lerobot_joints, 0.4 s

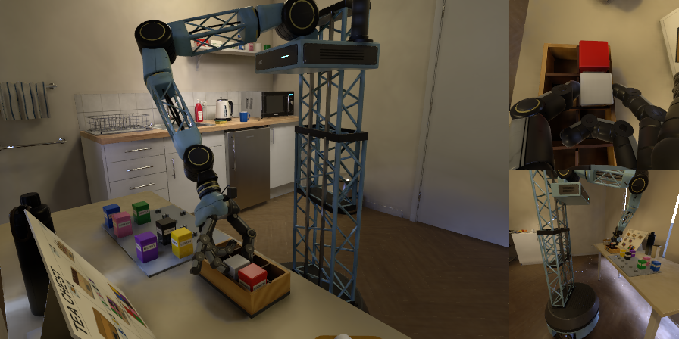R joints 10 97 40 103 -7 -4 -19, 456 439 86, -14 67 -73, 96 27 7, 43, tips 0 -31 176, 30 115 165, 0 34 179, -30 -26 119. Torso joints 827. Base. Camera 648 1061 481, -35 -90 -25, -93 37 -2
{"j1.pos": 9.7, "j2.pos": 97.4, "j3.pos": 39.8, "j4.pos": 102.8, "j5.pos": -7.1, "j6.pos": -4.0, "j7.pos": -19.4, "grip.pos": 28, "thumb_x.pos": 0.0, "thumb_y.pos": -31.4, "thumb_z.pos": 175.6, "index_x.pos": 30.3, "index_y.pos": 115.4, "index_z.pos": 164.5, "middle_x.pos": 0.0, "middle_y.pos": 34.4, "middle_z.pos": 178.7, "ring_x.pos": -30.3, "ring_y.pos": -25.5, "ring_z.pos": 118.9, "t1.pos": 826.8, "forward.pos": 0.0, "left.pos": 0.0, "turn_left.pos": 0.0}

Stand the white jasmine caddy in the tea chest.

{"j1.pos": 9.6, "j2.pos": 97.4, "j3.pos": 39.8, "j4.pos": 102.9, "j5.pos": -7.0, "j6.pos": -4.1, "j7.pos": -19.4, "grip.pos": 46, "thumb_x.pos": 0.0, "thumb_y.pos": -48.1, "thumb_z.pos": 175.6, "index_x.pos": 30.3, "index_y.pos": 116.0, "index_z.pos": 164.0, "middle_x.pos": 0.0, "middle_y.pos": 44.1, "middle_z.pos": 178.7, "ring_x.pos": -30.3, "ring_y.pos": -25.2, "ring_z.pos": 119.1, "t1.pos": 826.9, "forward.pos": 0.2, "left.pos": 0.0, "turn_left.pos": 0.0}
